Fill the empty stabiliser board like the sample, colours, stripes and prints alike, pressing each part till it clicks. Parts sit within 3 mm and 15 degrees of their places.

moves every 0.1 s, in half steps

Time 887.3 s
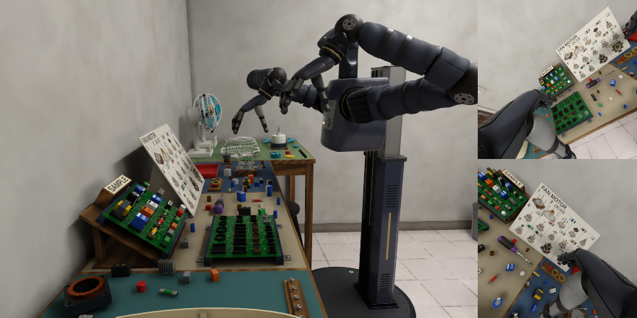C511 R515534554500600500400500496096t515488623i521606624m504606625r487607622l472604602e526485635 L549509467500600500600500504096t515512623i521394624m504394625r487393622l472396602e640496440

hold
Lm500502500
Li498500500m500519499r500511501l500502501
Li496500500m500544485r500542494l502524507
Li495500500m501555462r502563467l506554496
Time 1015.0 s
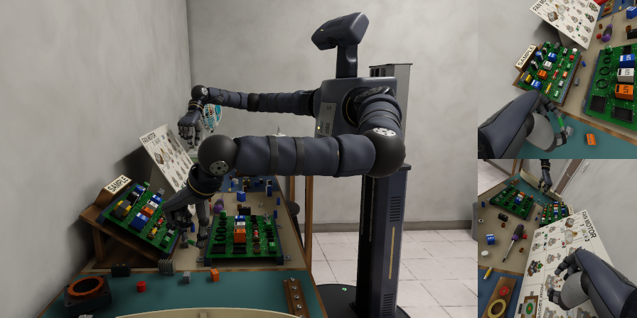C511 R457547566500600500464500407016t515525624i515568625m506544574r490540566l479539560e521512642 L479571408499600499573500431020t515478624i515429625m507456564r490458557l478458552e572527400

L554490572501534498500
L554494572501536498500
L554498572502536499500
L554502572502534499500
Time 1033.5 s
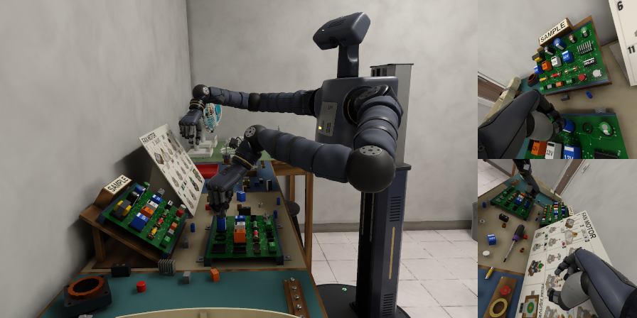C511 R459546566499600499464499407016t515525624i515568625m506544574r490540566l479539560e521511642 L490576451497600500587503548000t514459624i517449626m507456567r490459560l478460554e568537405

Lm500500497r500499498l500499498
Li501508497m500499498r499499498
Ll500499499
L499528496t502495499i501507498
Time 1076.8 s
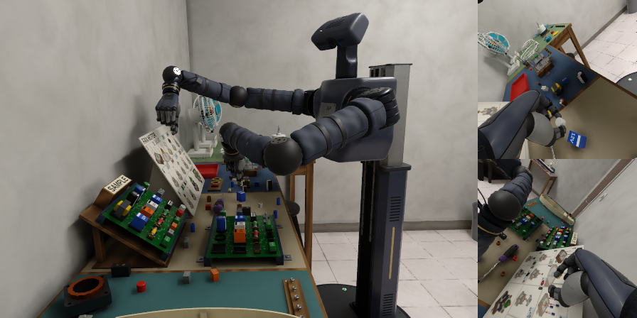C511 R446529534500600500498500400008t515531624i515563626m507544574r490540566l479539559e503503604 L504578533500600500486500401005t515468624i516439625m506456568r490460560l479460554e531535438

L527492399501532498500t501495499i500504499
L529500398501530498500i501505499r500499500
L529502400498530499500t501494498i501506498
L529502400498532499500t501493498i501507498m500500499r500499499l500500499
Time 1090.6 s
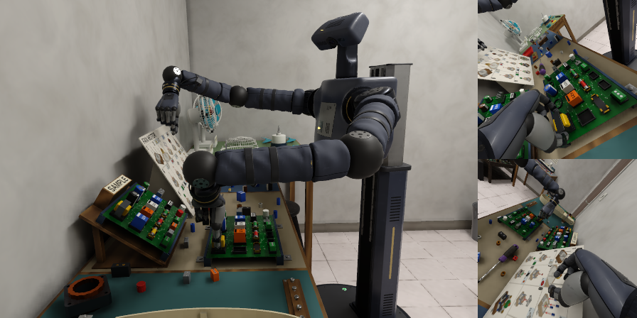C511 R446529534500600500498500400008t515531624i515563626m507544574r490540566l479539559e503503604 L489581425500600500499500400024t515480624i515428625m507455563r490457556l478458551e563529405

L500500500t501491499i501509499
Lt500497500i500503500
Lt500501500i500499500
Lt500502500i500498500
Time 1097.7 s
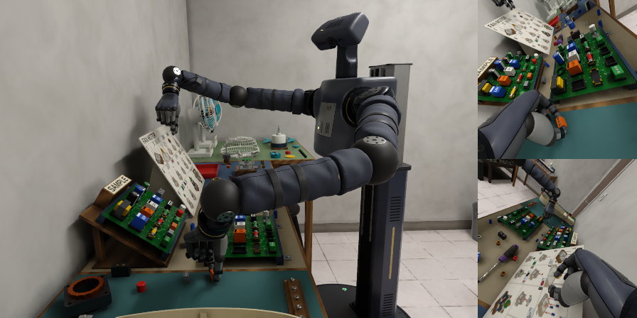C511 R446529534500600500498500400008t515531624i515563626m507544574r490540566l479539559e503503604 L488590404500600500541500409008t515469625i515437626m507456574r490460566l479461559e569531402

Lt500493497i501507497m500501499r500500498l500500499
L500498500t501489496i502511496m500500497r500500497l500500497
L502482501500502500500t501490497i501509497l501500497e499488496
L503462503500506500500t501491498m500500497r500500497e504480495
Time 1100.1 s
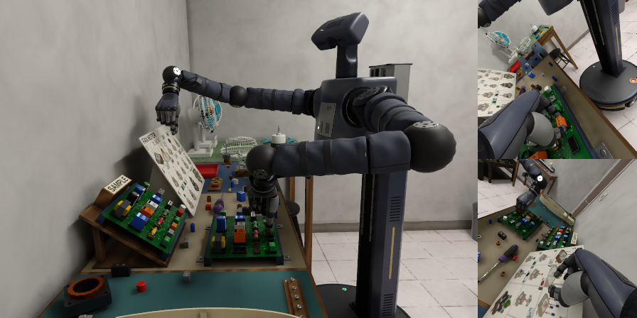C511 R446529534500600500498500400008t515531624i515563626m507544574r490540566l479539559e503503604 L522582442500600500492500400005t515467624i516439625m507456565r490457558l478459553e590524395

L501512498i507533483
L500520500500496500500m500499498r500499498
L500520500498488499500r500499499
L501524498498482499500
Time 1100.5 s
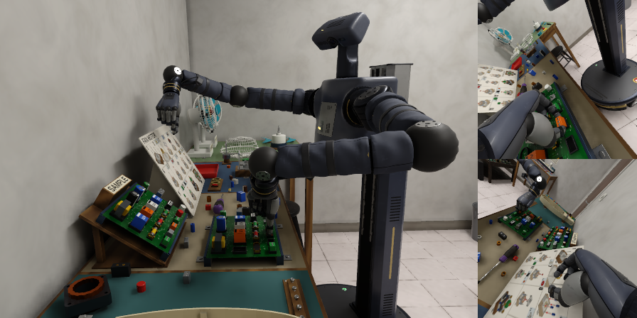C511 R446529534500600500498500400008t515531624i515563626m507544574r490540566l479539559e503503604 L522583442499600500498500400005t515468624i516440625m507455563r490457556l478459552e591524395

L501532498501482498500
L501534496501484498500
L501530496
hold
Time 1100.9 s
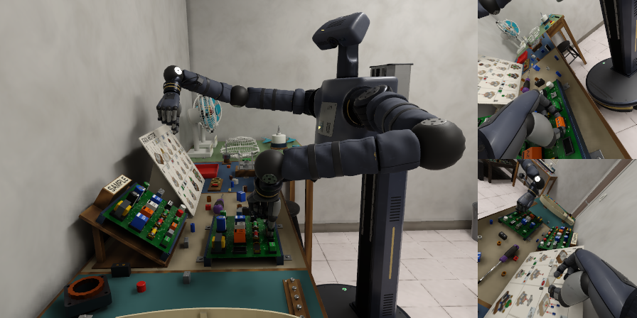C511 R447529534500600500498500400008t515531624i515563626m507544574r490540566l479539559e503503604 L522585442499600500507500400006t514468624i516441624m507455563r490457556l478459552e594523394

hold
L499514496499506498500
L499500498499512498500t504473489i505524489
L498498499499510498500t501491497i501509497
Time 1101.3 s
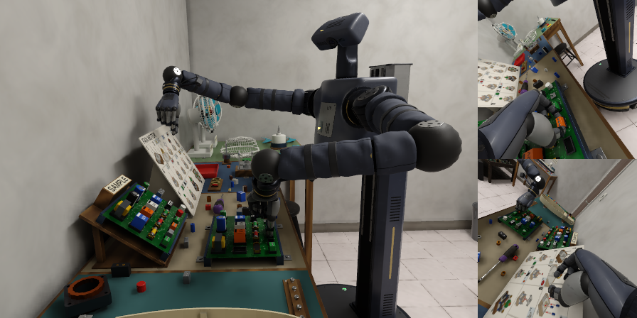C511 R446530534500600500498500400008t515531624i515563626m507544574r490540566l479539559e503503604 L522584442500600500503500400006t514468624i516440624m507455563r490457556l478459552e593524395

L500498500500508500500t499501500i500500499
L500494500t499502500i500499500
L500490500t499503500i500498500
L500484500t499503500i500498500
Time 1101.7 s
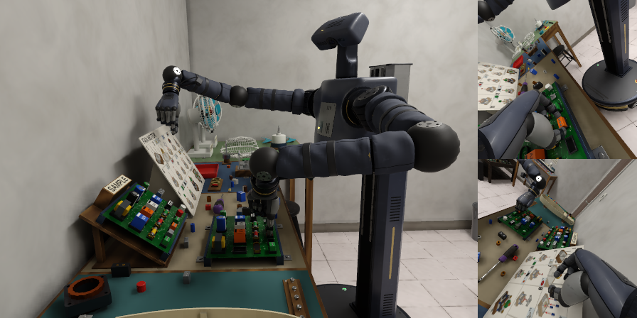C511 R446529534500600500498500400008t515531624i515563626m507544574r490540566l479539559e503503604 L522583442500600500499500400010t514471624i515437625m507455563r490457556l478459552e592524395

L501480502
L502474515500502500500t500503500m500500502r500501501l500501501
L503470532500504500500t501505500i500495500m500501505r500500503l501501504e492492500
L503474561500506500500i500494500m499501506r500502506l501501503e479496502
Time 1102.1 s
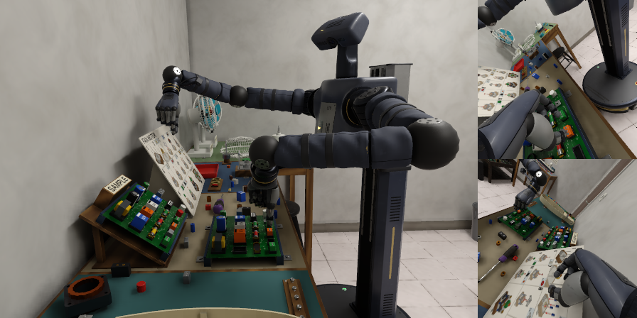C511 R446529534500600500498500400008t515531624i515563626m507544574r490540566l479539559e503503604 L522578445499600500498500400015t514475624i515435625m507455565r490458558l478460553e591522395

L507484585500506500500m500503505r500501503l501502503
L509494598500508500500t501501500i500497501m500500506r500503504l501502503
L508496602500508500500m500500505r500501505
L508498602500508500500
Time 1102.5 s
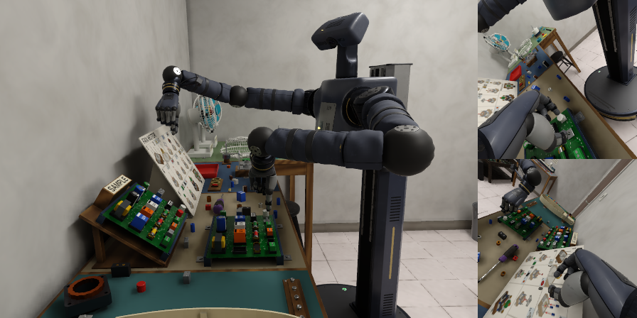C511 R446529534500600500498500400008t515531624i515563626m507544574r490540566l479539559e503503604 L524575469500600499491499400020t515478624i515429625m507456573r490460564l479462557e582526397

L508500602500508500500r500500502l500500501
L508500602502508501500r500500501l500500501
L509500600502508501500m500500501e429522536
L511500601500508500500l500499501e423516543
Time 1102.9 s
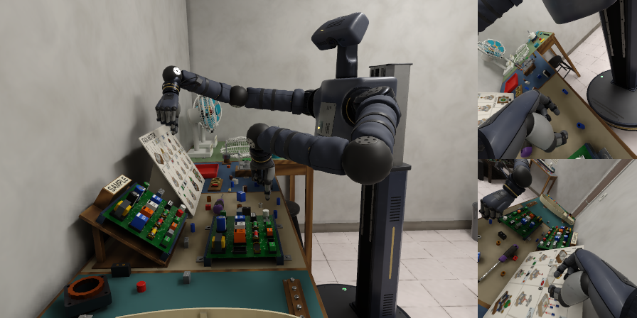C511 R446529534500600500498500400008t515531624i515563626m507544574r490540566l479539559e503503604 L525575491500600499485499401020t515478624i515429626m506457574r490460566l479462558e567531403

L510500603500508500500
L508500602502508501500l500499501
L508500602502508501500
L509500600500508500500
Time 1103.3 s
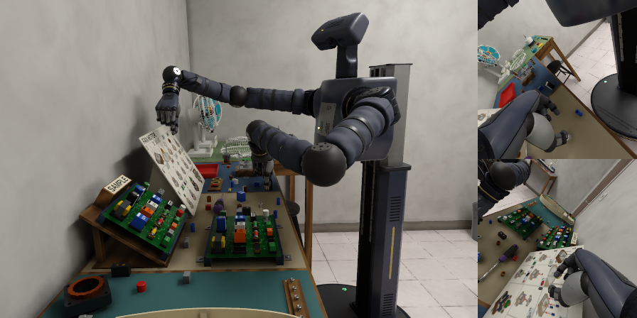C511 R446529534500600500498500400008t515531624i515563626m507544574r490540566l479539559e503503604 L527576514500600499478499402020t515478624i515429626m507457574r490460566l478461559e549536416

L509500600500508500500
L508500602502508501500e437510584
L510502603502508501500e442504587
L511502601502508501500
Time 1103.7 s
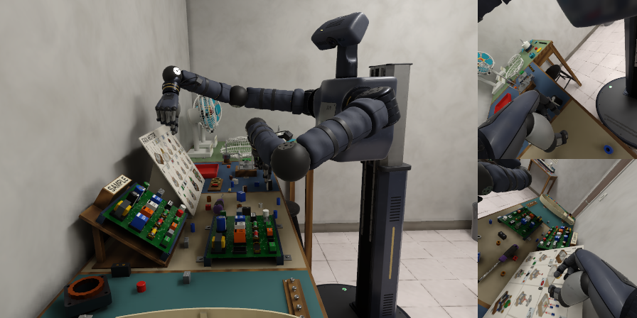C511 R446529534500600500498500400008t515531624i515563626m507544574r490540566l479539559e503503604 L529576537500600500472500404020t515478624i515429626m507457574r490460566l478461559e534538435

L509506598500508500500
L508510590500508500500
L506512574502506501500
L506514552502504501500
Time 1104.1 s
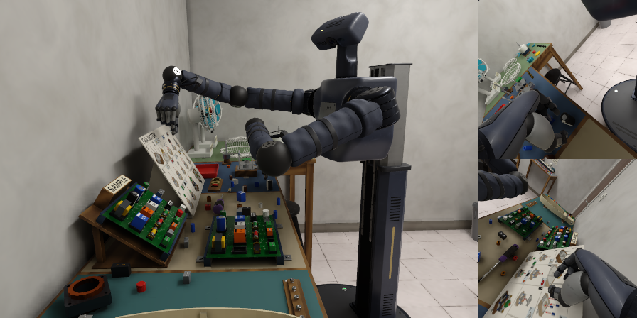C511 R446529534500600500498500400008t515531624i515563626m507544574r490540566l479539559e503503604 L530578556500600499467500406020t515478624i515429626m507457574r490460566l478461559e526540455

L503516532
L502510515502502501500
hold
hold
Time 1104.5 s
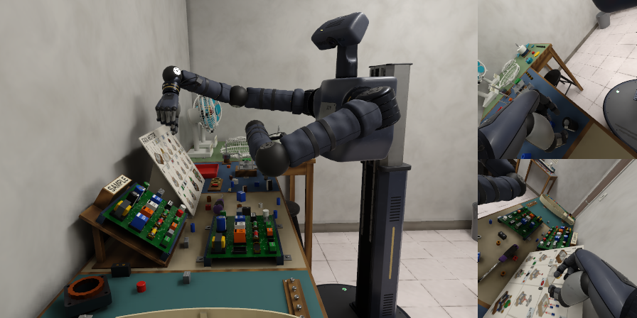C511 R446529534500600500498500400008t515531624i515563626m507544574r490540566l479539559e503503604 L531580559500600500466500406020t515478624i515429626m507457574r490460566l478461559e526542459

hold
hold
L507518496
L512536493t500497500i499505500
L510530495t500496500
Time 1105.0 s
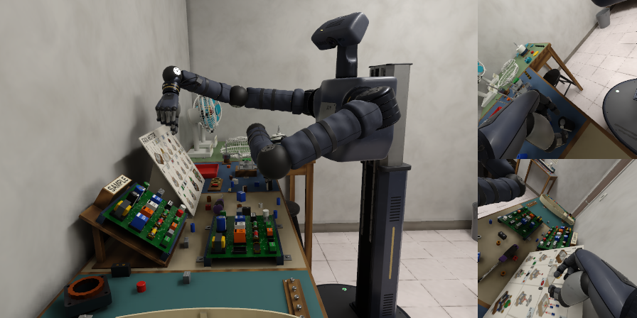C511 R446529534500600500498500400008t515531624i515563626m507544574r490540566l479539559e503503604 L532584558500600500466500406019t515477624i515430626m507457574r490460566l478461559e527544458

L503516497i500506500
Lt500497501i501506500
Lt500497501i501506500
Lt500496500i501506500
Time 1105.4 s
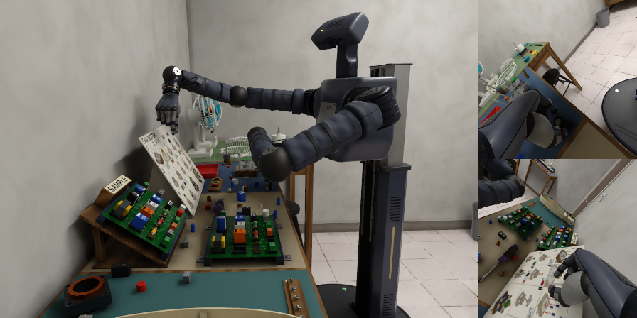C511 R446529534500600500498500400008t515531624i515563626m507544574r490540566l479539559e503503604 L532586558500600500466500406012t515474625i515436626m507456574r490460566l478461559e528545457

Lt500497499i500504499
L500496500499498502500t501492497i501508497m500500498r500500498l501500499
L500480500498490499500t501488497i501512496m500500497r500500497l501500497
L499462498499482498500t501489497i502510497m500500497
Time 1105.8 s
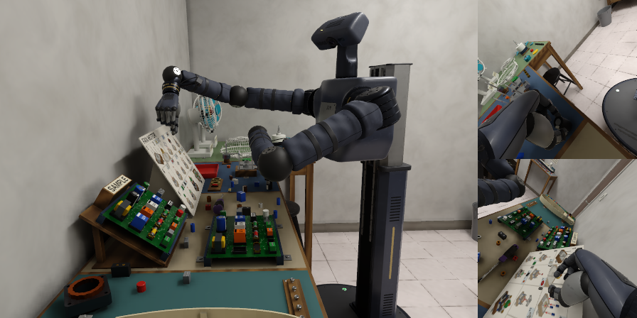C511 R446529534500600500498500400008t515531624i515563626m507544574r490540566l479539559e503503604 L532584558500600500469500405011t515473624i515438625m507456573r490460565l479461558e527544457

L497444489501474498500m500500497r500500497l501500497
L493434479501468498500t500491498i501509497m500500497r500500497
L490432470499464498500m500500497l500500498
L486436461499464498500t501491498m500500497r500500497l500500498e499460460
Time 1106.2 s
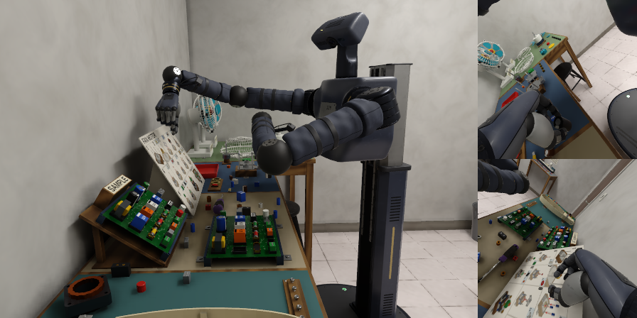C511 R446529534500600500498500400008t515531624i515563626m507544574r490540566l479539559e503503604 L531570553502600500492500400011t515473624i515438625m507456569r490460561l479461555e526538452

L483446451501466498500i501508498m500500497l500500498e506464450
L479456444501464498500
L476466437499464498500m500500497r500499498l500499498
L476474433499466498500
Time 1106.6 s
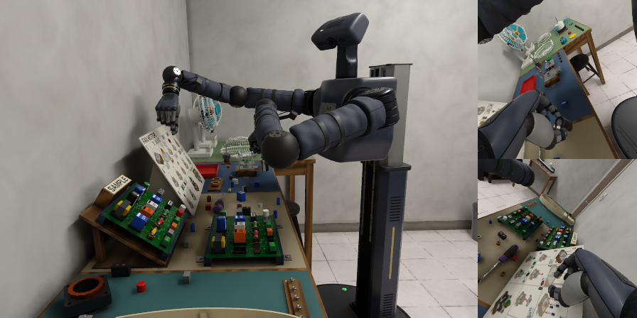C511 R446529534500600500498500400008t515531624i515563626m507544574r490540566l479539559e503503604 L526560541503600500520500402011t515473624i515438626m507456566r490460559l479460553e529531440

L474480430501466498500
L473486428501464498500m500499498r499499499l500499499
L475492428501464498500
L475496428501466498500
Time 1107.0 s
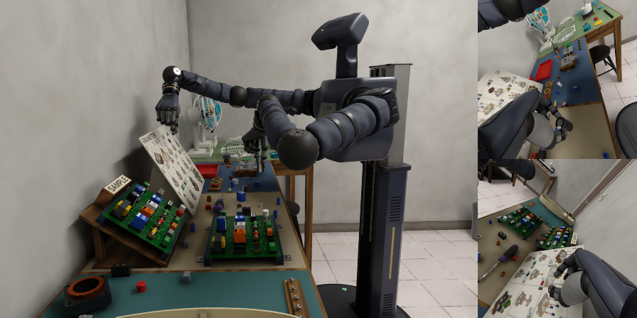C511 R446529534500600500498500400008t515531624i515563626m507544574r490540566l479539559e503503604 L521557525504600502546500411011t515473624i515438626m507455563r490459557l478459551e538530425

L475498428501466496500r500499499l500499499
L473500428501464496500
L473500428501464498500r500499499
L475500428500466500500r500499499
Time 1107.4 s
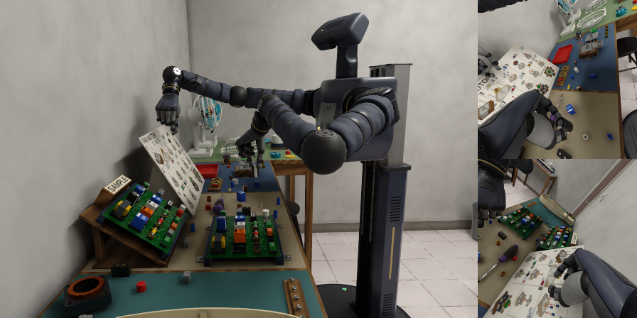C511 R446529534500600500498500400008t515531624i515563626m507544574r490540566l479539559e503503604 L515557509505600505568500427011t515473624i515438626m507455563r490458556l478458551e550529413

L475500428501466498500t500491498
L473500428501464498500
L473500428501464498500
L475500428501466498500e546484471
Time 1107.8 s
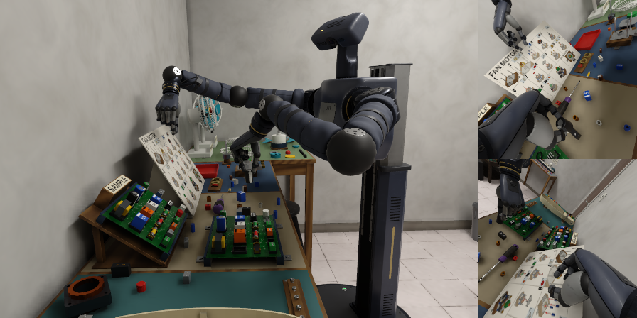C511 R446529534500600500498500400008t515531624i515563626m507544574r490540566l479539559e503503604 L509557493505600508586500448011t515473624i515438626m507455563r490457556l478458550e561527405

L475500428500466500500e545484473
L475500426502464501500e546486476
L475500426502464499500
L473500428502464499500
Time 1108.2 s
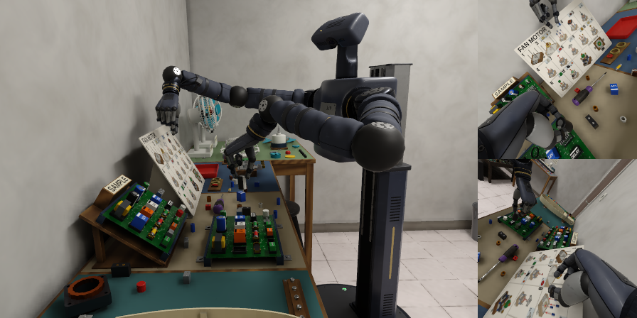C511 R446529534500600500498500400008t515531624i515563626m507544574r490540566l479539559e503503604 L503557476503599510596499473011t515473624i515438626m507455563r490457556l478458550e571524400

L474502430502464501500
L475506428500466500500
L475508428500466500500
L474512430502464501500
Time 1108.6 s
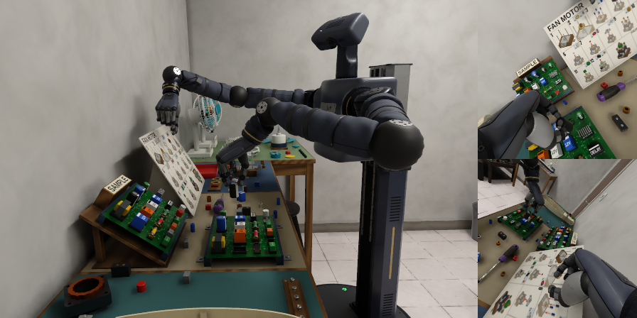C511 R446529534500600500498500400008t515531624i515563626m507544574r490540566l479539559e503503604 L498558460501599512600499500011t515473624i515438626m507455563r490457556l478458550e578523397

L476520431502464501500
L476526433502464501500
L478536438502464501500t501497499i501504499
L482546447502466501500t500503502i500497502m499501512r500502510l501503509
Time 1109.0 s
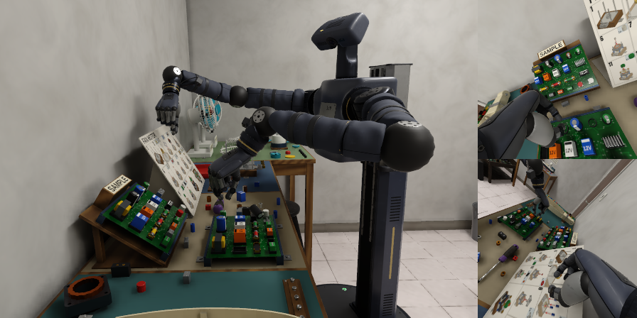C511 R446529534500600500498500400008t515531624i515563626m507544574r490540566l479539559e503503604 L492564445497599514596499528000t515464622i517446623m507455563r490457556l478458550e582524396

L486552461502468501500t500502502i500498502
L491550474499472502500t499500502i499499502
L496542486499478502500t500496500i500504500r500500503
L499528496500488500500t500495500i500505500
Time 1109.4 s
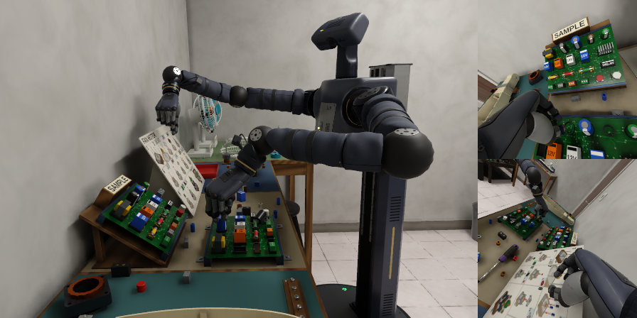C511 R446529534500600500498500400008t515531624i515563626m507544574r490540566l479539559e503503604 L490575439493599514588499548000t515465624i516445626m506456575r490460566l479461559e582528397

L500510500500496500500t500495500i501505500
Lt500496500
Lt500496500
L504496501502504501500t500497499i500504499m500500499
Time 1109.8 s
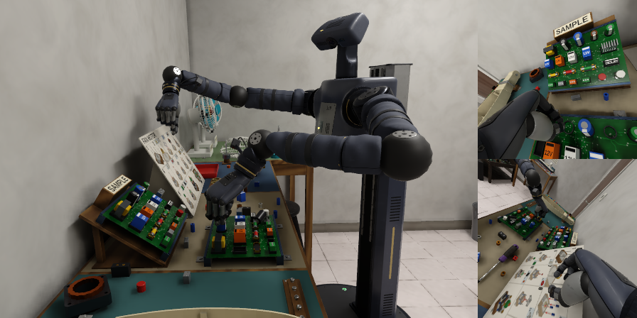C511 R446529534500600500498500400008t515531624i515563626m507544574r490540566l479539559e503503604 L490576439493599514587499549000t515461625i517449626m506456575r490460566l479461559e582528397

L511486505503516505500t500495498i500505498m500500497r500500498l500500498
L520478512505528510500i500504499
L527482516508532509500t500502499i500497500m500500499l500500499
L532490518508534509500t500511500i499487501m500500501r500500501l500500501
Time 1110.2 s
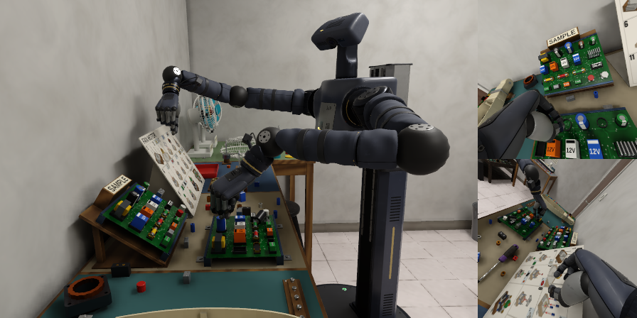C511 R446529534500600500498500400008t515531624i515563626m507544574r490540566l479539559e503503604 L494573441491598519594502533000t515461624i517449626m506456572r490460564l479461558e589525395

L532496520508534509500t500516500i498482500m500500502r500500502l500500502
L532498520509534507500i498484500
L534498520511534505500
L532498520511532505500
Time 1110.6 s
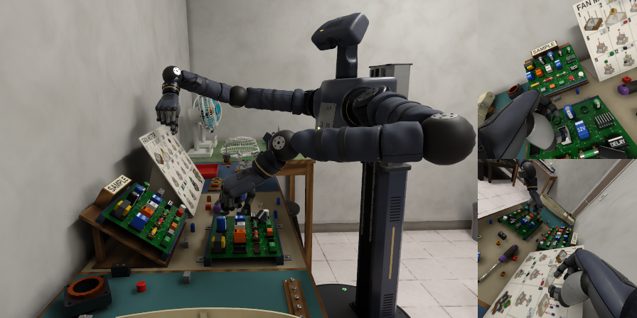C511 R446529534500600500498500400008t515531624i515563626m507544574r490540566l479539559e503503604 L501572446491596528599507508017t515476624i515431626m506456574r490460566l478461560e599520394

L532502520510532507500i500499500
L532504520511534505500
L530504519512534503500
L528508518512532503500
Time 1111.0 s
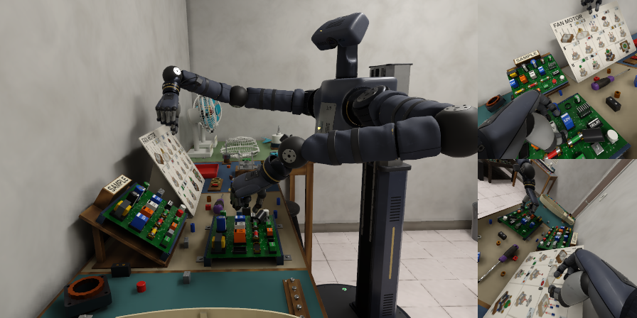C511 R446529534500600500498500400008t515531624i515563626m507544574r490540566l479539559e503503604 L507572450495593536598511486019t515477624i515430626m506456574r490460566l478461560e604517393

L528514518510532503500
L524520517510534503500
L517526513512532501500
L510526507510528501500
